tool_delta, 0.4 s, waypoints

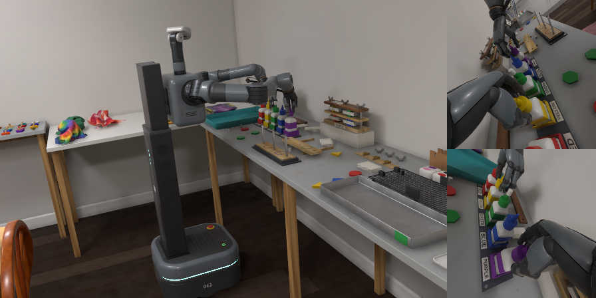R 312 534 2306, 1 100 -1, 39 1 92, 43, tips 16 17 124, 26 76 125, 6 76 125, -13 40 60. L 223 533 2556, 0 100 1, -52 -1 85, 40, tips 17 -18 123, 26 -75 124, 6 -75 125, -13 -40 61. Base. Camera 669, -3 29 96, 100 10 0

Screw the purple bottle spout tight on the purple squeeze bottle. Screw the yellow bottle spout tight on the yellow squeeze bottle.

R498500499499500413501t500501500i501501500m500500500r500500506 L501498501500500412502t500501500i501499500m500499500r500500505 B500500500
